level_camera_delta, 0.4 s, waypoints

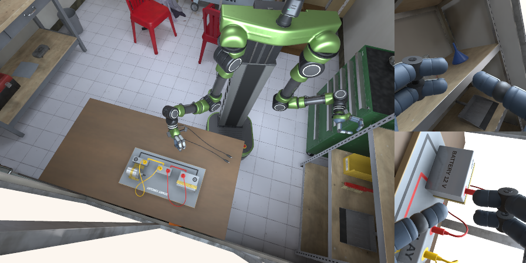R -48 1114 393, 39 26 -88, 30 -94 -15, 24, tips 0 -21 130, 12 20 131, -12 20 131. L 934 972 465, 34 -12 -93, -82 45 -36, 24, tips 0 21 129, 12 -20 131, -12 -20 131. Base. Camera 2095, 4 91 42, 100 -4 0

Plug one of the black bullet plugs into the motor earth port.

R574506504510464542501t500500500i500500500m500500500 L500500500500500500499t500500500i500500500m500500500 B500499500
